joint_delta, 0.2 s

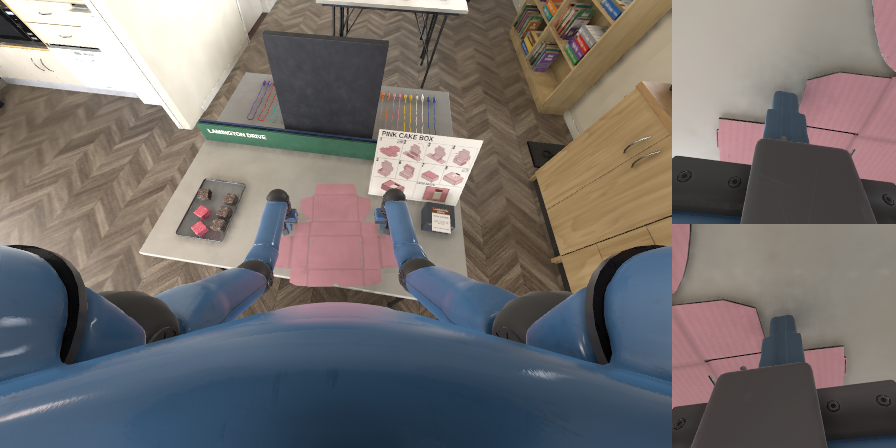R joints -1 19 59 0 -79 1, 536 -208 24, -1 0 -100, 1 -100 0, 0. L joints -1 18 61 0 -79 2, 532 206 25, 0 0 -100, 1 -100 0, 0. Torso joints 774. Base. Head 0 63. Camera 93 0 919, 45 0 -89, 0 -100 0

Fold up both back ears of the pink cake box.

R497510459500532503500 L498508460500532502500 B500500500
